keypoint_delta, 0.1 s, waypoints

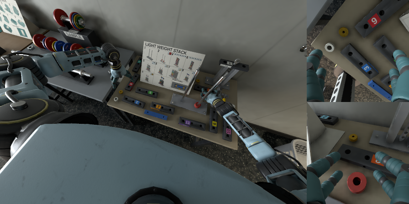R 398 640 401, 0 49 87, 100 0 1, 56, tips 19 -36 131, 19 36 131, -19 36 131, -19 -35 131. L -203 553 427, 0 100 0, 91 0 42, 112, tips 19 66 131, 19 -66 131, -19 -66 131, -19 66 131. Base. Camera 713, 0 90 44, 100 0 0

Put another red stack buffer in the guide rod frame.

R497525498504499500495499500t500500500i500500500m500500500r500500500 L500501502501499497501499496 B500500500
